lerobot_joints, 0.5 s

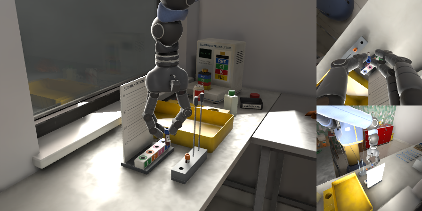R joints 115 17 -116 102 -67 19 130, 741 10 153, -1 0 -100, 73 69 -1, 12, tips 0 -16 177, 15 25 178, -15 12 179. Torso joints 618. Camera 357 650 500, 51 -79 -35, -84 -54 -1
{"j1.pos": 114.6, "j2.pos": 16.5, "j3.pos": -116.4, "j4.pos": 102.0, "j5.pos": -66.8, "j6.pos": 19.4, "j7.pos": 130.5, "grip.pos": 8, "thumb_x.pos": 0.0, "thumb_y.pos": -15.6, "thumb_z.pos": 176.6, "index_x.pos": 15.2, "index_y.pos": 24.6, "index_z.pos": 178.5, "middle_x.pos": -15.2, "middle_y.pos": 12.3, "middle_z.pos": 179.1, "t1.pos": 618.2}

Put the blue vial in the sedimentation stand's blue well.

{"j1.pos": 117.2, "j2.pos": 19.2, "j3.pos": -122.1, "j4.pos": 97.4, "j5.pos": -64.7, "j6.pos": 22.0, "j7.pos": 103.7, "grip.pos": 0, "thumb_x.pos": 0.0, "thumb_y.pos": -10.0, "thumb_z.pos": 174.6, "index_x.pos": 15.2, "index_y.pos": 24.7, "index_z.pos": 178.5, "middle_x.pos": -15.2, "middle_y.pos": 3.6, "middle_z.pos": 176.0, "t1.pos": 617.2}
